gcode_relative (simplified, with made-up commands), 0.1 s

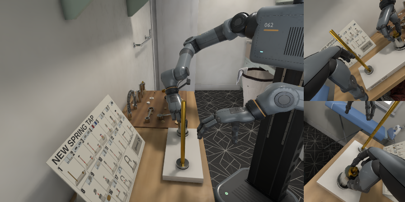R 486 -202 103, -16 10 -98, 58 81 -1, 22, tips 15 20 123, 26 73 125, 6 44 67, -13 40 59. L 540 47 185, 19 -18 -96, -68 69 -26, 96, tips 17 13 122, 29 -106 123, 6 -107 125, -18 -107 121. Base. Camera 983 374 570, -46 -78 -42, -85 53 -6

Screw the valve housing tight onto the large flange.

T1 G91 G1 X-1.0 Y-0.3 Z0.0 A0.2 B0.0 C-9.2 S6.5
T1 M100 (middle) 0.0 0.0 -1.4
T1 M100 (ring) 0.0 1.0 -0.6
